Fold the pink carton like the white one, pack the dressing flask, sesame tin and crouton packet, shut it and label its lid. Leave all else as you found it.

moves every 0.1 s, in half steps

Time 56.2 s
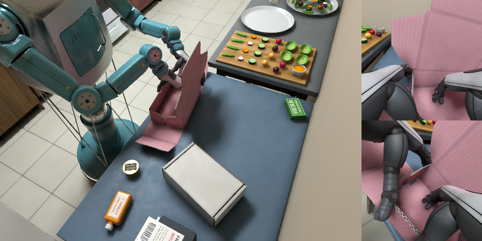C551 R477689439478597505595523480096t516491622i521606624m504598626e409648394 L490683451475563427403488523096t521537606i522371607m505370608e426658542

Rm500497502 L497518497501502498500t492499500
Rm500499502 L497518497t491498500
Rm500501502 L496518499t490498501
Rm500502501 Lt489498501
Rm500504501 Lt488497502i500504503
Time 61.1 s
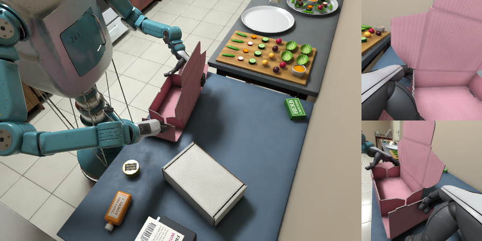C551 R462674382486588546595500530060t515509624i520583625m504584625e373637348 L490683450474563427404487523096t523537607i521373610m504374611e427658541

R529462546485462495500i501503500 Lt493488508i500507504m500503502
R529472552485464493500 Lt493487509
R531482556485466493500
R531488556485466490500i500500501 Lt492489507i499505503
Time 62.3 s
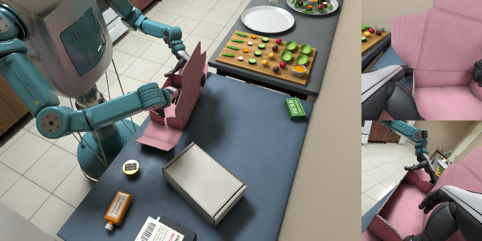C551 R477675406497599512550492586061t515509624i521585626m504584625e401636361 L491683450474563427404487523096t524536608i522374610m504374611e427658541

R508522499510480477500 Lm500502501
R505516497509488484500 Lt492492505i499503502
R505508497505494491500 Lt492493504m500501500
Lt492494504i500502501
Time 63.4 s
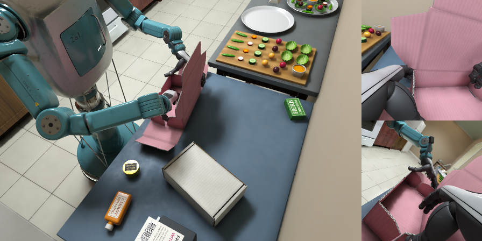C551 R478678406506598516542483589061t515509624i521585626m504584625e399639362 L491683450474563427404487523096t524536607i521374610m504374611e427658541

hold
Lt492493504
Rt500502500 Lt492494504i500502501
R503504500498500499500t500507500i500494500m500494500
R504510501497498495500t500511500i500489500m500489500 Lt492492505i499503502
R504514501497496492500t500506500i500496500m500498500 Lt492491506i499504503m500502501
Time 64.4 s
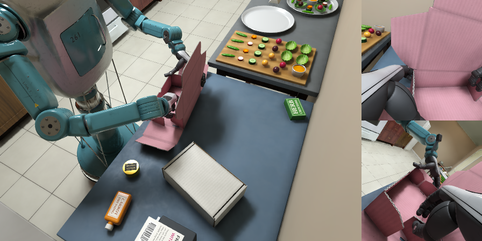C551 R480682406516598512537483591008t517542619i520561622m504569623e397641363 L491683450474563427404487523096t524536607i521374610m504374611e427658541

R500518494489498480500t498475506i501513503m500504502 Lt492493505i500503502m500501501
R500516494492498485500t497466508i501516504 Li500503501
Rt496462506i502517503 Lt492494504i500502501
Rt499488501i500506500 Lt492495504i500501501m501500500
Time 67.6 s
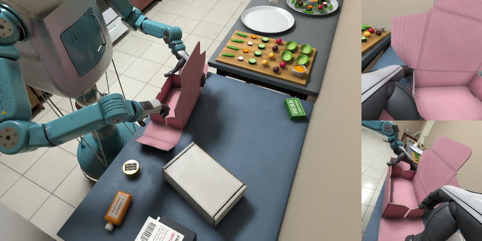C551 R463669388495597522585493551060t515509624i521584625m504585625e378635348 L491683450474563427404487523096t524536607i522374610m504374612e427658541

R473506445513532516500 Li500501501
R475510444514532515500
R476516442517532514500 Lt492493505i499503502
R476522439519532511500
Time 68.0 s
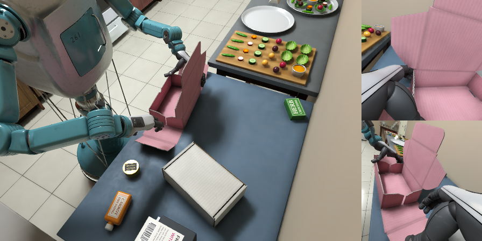C551 R457671376491593534596498529060t515509624i521584625m504585625e369633344 L491683450474563427404487523096t524536608i521373610m504374611e427658541

R478528436522530508500 Lt492494504i499503502
R477532435523530507500
R478536434525530505500
R483530449520524504500 Li500502501
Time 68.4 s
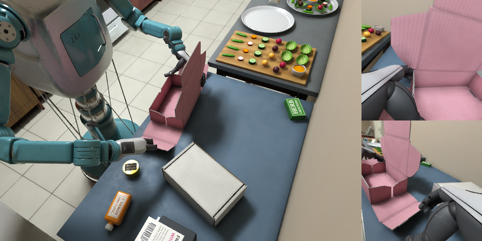C551 R452677363497586552600499507060t515509624i521584625m504585625e360632343 L491683450474563427404487523096t524536607i521373610m504374611e427658541

R492518469510514503500
R498508487504506501500
hold
Lt492493505i500503502
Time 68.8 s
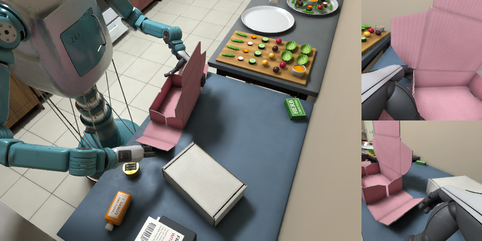C551 R452678361499584555600500503060t515509624i521584625m504585625e358633343 L491683450474563427404487523096t524536607i522374610m504374611e427658541

hold
hold
R503516508
R508538518
R510552525
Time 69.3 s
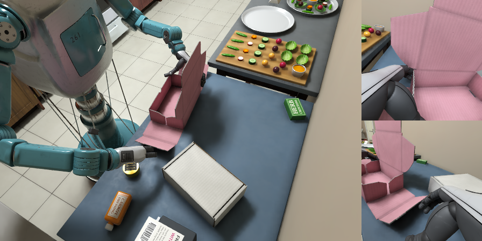C551 R453683363498584555600500503060t515509624i521584625m504585625e359635345 L491683450474563427404487523096t524536607i522374610m504374611e427658541

R511554528
R514536536
R519508548
R522480548497496500500
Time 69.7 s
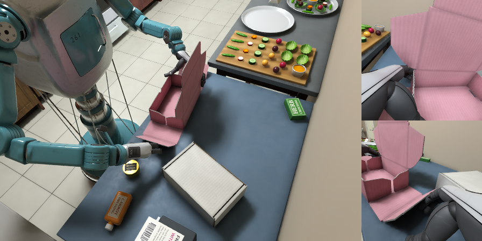C551 R456688372498584555600500504060t515509624i521584625m504585625e361640348 L491683450474563427404487523096t524536607i522374610m504374611e427658541

R520460541497488500500
R519450533496478499500
R521446531493470499500i500501500
R524446534491466498500
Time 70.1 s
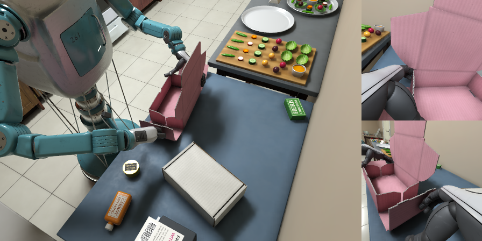C551 R459678379490586549598500521060t515509624i521584625m504585625e368638347 L491683450474563427404487523096t524536607i522374610m504374611e427658541

R527450536490464497500
R529458543487464497500
R529466549485464495500i501502500
R530476555485464493500
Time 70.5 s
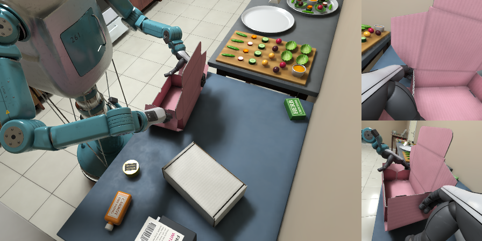C551 R465669388481591537589500545060t515509624i521584625m504585625e381636349 L491683450474563427404487523096t524536607i522373610m504374611e427658541

R531486556484464491500
R533494557484466488500
R533500560484468488500
R530508555485468487500
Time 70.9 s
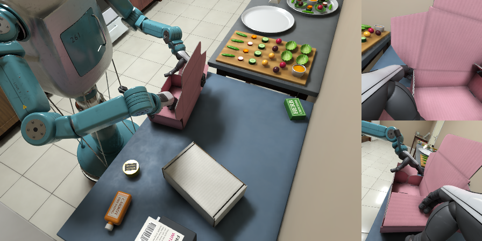C551 R471668400482596521575500566060t515509624i521585625m504584625e394635355 L491683450474563427404487523096t524536607i522373610m504374611e427658541

R526516543486466485500
R522524532490466484500
R519528524493468481500i500499500
R514528515498472477500m500503501
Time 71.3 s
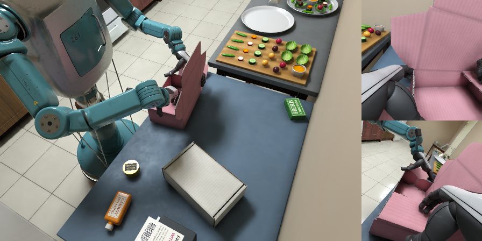C551 R476673406491599511557496582060t515509624i521585625m504583625e401636360 L491683450474563427404487523096t524536607i522374610m504374611e427658541

R510528506504474474500
R510526501508478475500
R507522498509484481500m500502500
R505514497506490490500
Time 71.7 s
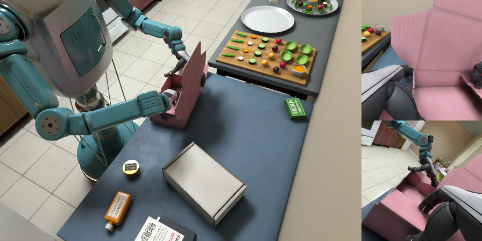C551 R478678406505599516543484589061t515509624i521585625m504586626e399639362 L491683450474563427404487523096t524536607i522374610m504374611e427658541

hold
R501502498500500500500
Rm500499500
R501502498t500502501m499500500
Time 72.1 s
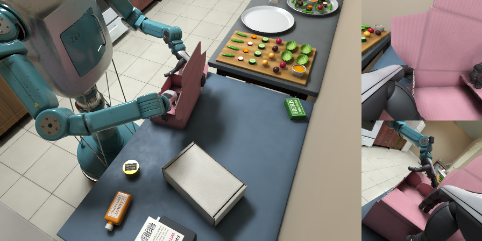C551 R478678406506598516542483589061t515509624i521585625m504587625e399639362 L491683450474563427404487523096t524536607i522374610m504374611e427658541

R503506500500498497500t500506501i500494500m500494500
R502510501497498495500i500489500m500488500
R502514501497496492500t500504500m500488500
R502516501497496492500t500499500i500495500m500495500
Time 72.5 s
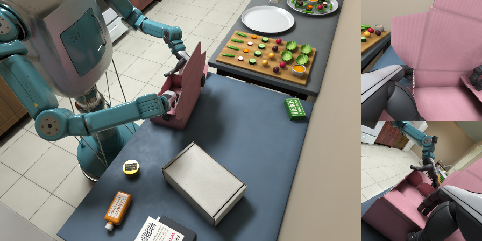C551 R478680406510598515539482590048t515513625i521576626m504578626e398640362 L491683450474563427404487523096t524536607i522374610m504374611e427658541

R501518498494496489500t500506499i500497499
R501520496490498484500t500507499
R500520494490498481500t500508499i500497499m500499499
R501520493490498478500i499496500m500497499
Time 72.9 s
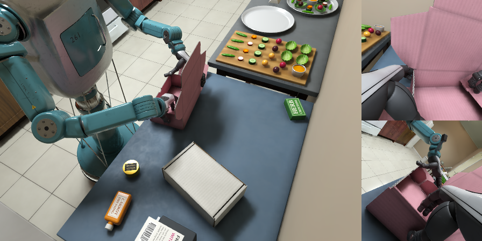C551 R478683405521597509535484592042t515518624i522574625m504577625e394642362 L491683450474563427404487523096t524536607i522374610m504374611e427658541

R502514494493498483500t500505500i499495500
R503508497m500497500
R503504500498500499500t500504500i500496500
Rt500506499i500495499m500497500
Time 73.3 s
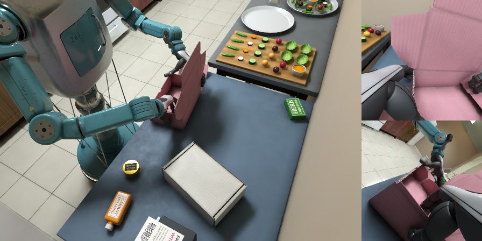C551 R479684405527596507534484593037t516520624i521571625m504574625e392643361 L491683450474563427404487523096t524536607i522374610m504374611e427658541

Rt500507499i500494499m500497500
Rt500509499i500494499m500497500
Rt500510499m500497500
Rt500509499
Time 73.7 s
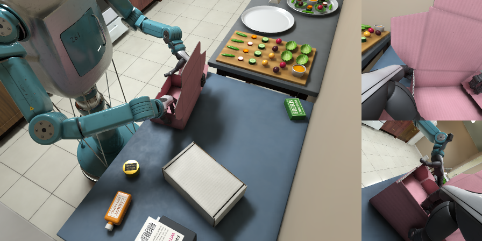C551 R479684405527596506534484593032t515522624i521568625m504570625e392643361 L491683450474563427404487523096t524536607i522374610m504374611e427658541

Rt500505499i500498500m500499500
R502502501500500497500t500507499i500496500
R501506498496500489500t500514497i500492498m500498499
R501512496492500482500t501515497
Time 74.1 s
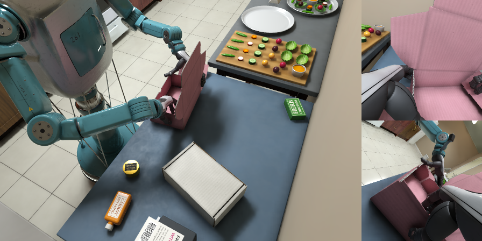C551 R479685404532595504534485593028t515525624i521566625m504569624e391643361 L491683450474563427404487523096t524536607i522373610m504374611e427658541

R501516496490500478500t501517496i499490498m500495499
R501518496490500478500i499491498
R501518496488500477500t501514497i499491498m500496500
R501520493488502477500t501514496i500489497m500497499
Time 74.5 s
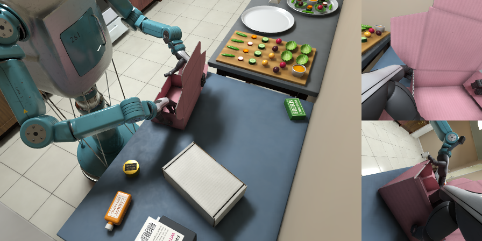C551 R479686403547588497532487594018t515530622i521564624m504564624e385646360 L491683451474563427404487523096t524536608i521373610m504373611e427658541

R501520493488502477500t501514496i500488497m500497499
R502520491487502478500t502515496i500487496m500497499
R503520490487504478500t502514496i499487496m500497499
R503522490487504478500t502514496i499487496m500497500
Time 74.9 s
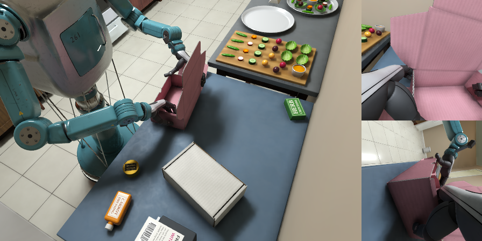C551 R479688401561579489532489594010t514535621i521561624m504562623e378648360 L491683451474563427404487523096t524536608i521373610m504373611e427658541

R502522491489502485500t503515496i499486496m500496500
R504522493492500491500i499486495m500495499
R507524492495500493500t504515495i499485495m500494498 Li500503502
R507526492497500495500t504517494i499484494m500494497
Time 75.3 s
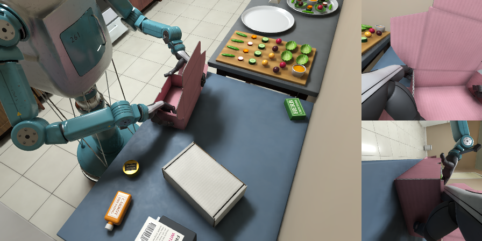C551 R479689401567573485531490595005t514538621i521557623m504559622e375649361 L491683451474563427403487523096t524536608i521373610m503373611e427658541

R507526492497500495500t504519493i499485495m500495499 Lt492494504
R505528494495500496500t504520492i499486495
R505528494497500497500t505521491i499486494m501496499
hold
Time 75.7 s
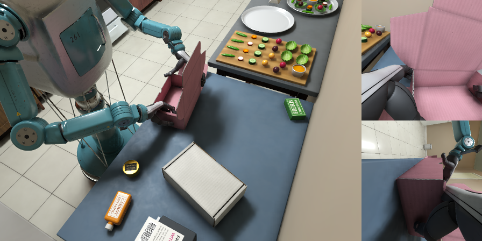C551 R479689401569571484531490594003t514538621i521556623m504558623e374650361 L491683451474563427403487523096t524536607i521373609m503373611e427658541

Rt505523490i499485493m501495498 Lt492493505
Li500504502
R508528494i498484493
R511530494t504517493i498488495m500497499
R515532495t503512496i499491497m500498500 Lt492492505i500504503
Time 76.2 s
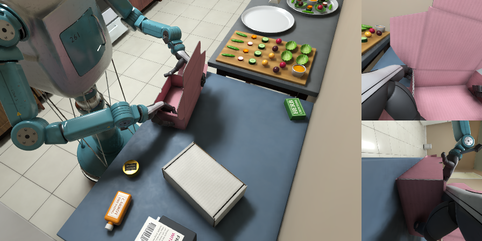C551 R480689401569571484531490594003t513538621i521556623m505558623e374650361 L490683451475563427403487523096t524536608i521373609m503373611e427658541

R515530495495498493500t503509497i500494498m499500500 Li500505503
R511528494492498488500t503507499i500495499 Lt491491506m501503502
R508528494492496485500t503505499i499496499m500501500
R508528494490496484500t502504499i499497499
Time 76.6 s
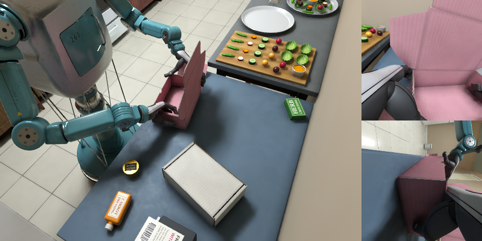C551 R481688400572567484530491595006t516536622i521556624m504559623e374650361 L491683451475563427403487522096t525535608i520373609m503373611e427658541

Ri499498499m500501501
Rt500504499
R504532495495496490500t499505499i500497499m500499500
Rm500499500 Lt491492505
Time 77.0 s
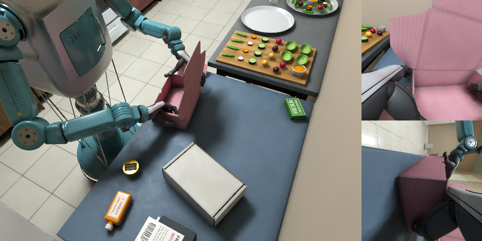C551 R481688400573566483530491595007t517535623i521556624m504559624e374650361 L491683451475563427403487522096t525535608i520373609m503373611e427658541

R504530495495498490500t499505499 Lt491493505
Li501504503m501502501
hold
R504532495i500497500
R504534495 Lt491493504
R503536497 Lt491494504i501504502
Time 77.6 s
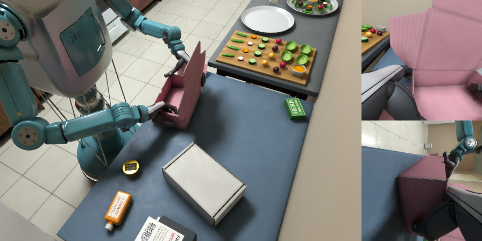C551 R481688400573566483530491595006t516535623i521556624m504559624e374650362 L490683451475563427403487522096t525535608i520373609m503373611e427658541

R503538497494496489500
R502538494492494485500
R502538494490494484500 Lt491493505i500504503
R502538494490494484500 Lt491492505i500505503m501503501
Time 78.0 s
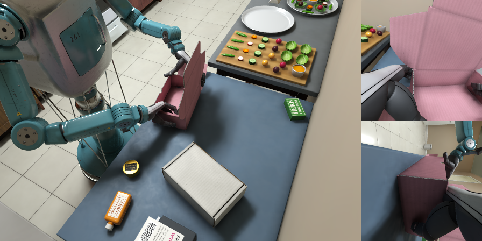C551 R482688401575564483529491595007t517535623i521555625m504559624e374650361 L490683451475563427403487522096t525535608i521373609m503373611e427658541

hold
hold
Ri499497499m500499500
Lt491491506i500505504m501503502
R501538496t499508498i499495498 Li500506504
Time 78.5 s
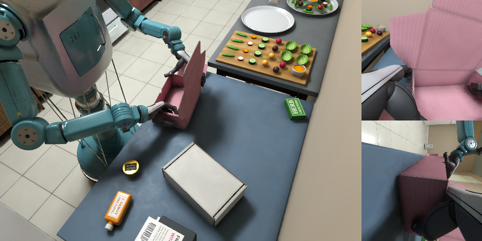C551 R482688400575564483529491595007t517535623i521556625m504558624e374650361 L490683451475563427403487522096t525535608i520373609m503373611e427658541

R501530496495494488500t500514496i500491497m500497499
R500522497497494492500t500516495i500490496m500496499
R500520497i500490496 Lt491493505i501505503
Rt500516494i499489495m500495498 Li501504503m501502501
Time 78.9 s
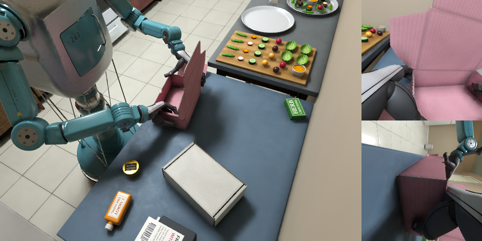C551 R482688400575565483529491595005t517536623i521555625m504557624e374650361 L491683451475563427403487522096t525535608i520374610m503373611e427658541

R501524496495494488500i499489496 Lt491493504i501503502
R501530496495494488500 Lt491494504
R501534496495494488500
R501538496493494486500
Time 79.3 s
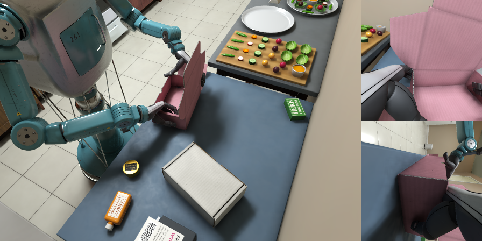C551 R482688400575564483529491595004t517536623i521555625m504556624e374650361 L490683451475563427403487522096t525535608i521373609m503373611e427658541

R501540496
R501540496493494486500
hold
hold
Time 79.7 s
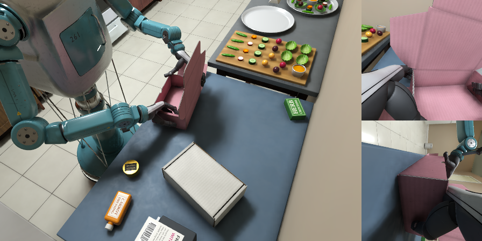C551 R482688400575564483530491595004t517536623i521555625m504557624e374650362 L490683451475563427403487522096t525535608i521373609m503373611e427658541

R500528497495492490500 L497514497t494495503m501502501
R498518496497492495500t499514495i499491496m500497499 L497512497t494496502i500502501m501501500
R500514497498494493500t500513496i499492497 Lt494499500i501500500m501499499
Rt500512496m500498499 L494510498t493500500i500499499m500498499
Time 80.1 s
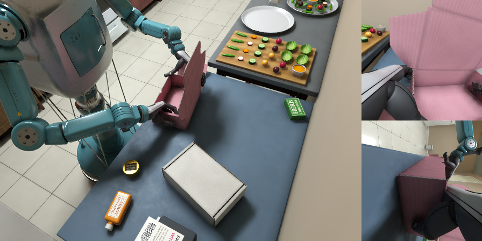C551 R482688400574565483529492595005t517536624i521555625m504557624e374650360 L490683451475563427403487522096t525536607i521372609m504372610e427658541

Lt493500500i501499499
Rt500512496i500493497 Lt492500500m501499499
R501520496497496492500t499511496 Lt490499500
R501526496496496489500 Lt489498501
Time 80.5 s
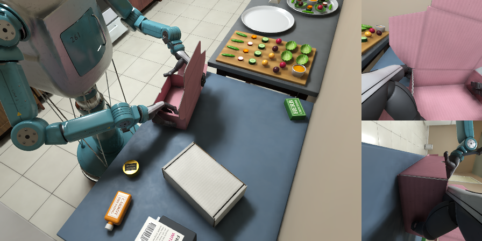C551 R482688400575564483529492595005t517536624i522555625m504557624e374650361 L490683450475563427403487523096t524537606i520370607m504370609e427658541

R501532496495494488500 Lt488498501
R501536496493494486500 Lt487497502i502502502
R500538494 Lt490497502i501502502m500502501
R500538494495494488500 Lt492495503i501504502m500503501
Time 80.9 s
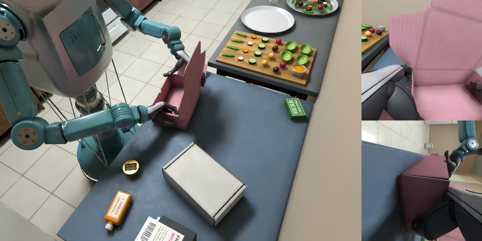C551 R482688400576563482529492595005t517536623i522555625m504557624e374650361 L490683450474563427403487522096t522537606i520369607m504370608e427658541

Lt493494504i501505503
hold
hold
Lt493493505i501504503m500503502
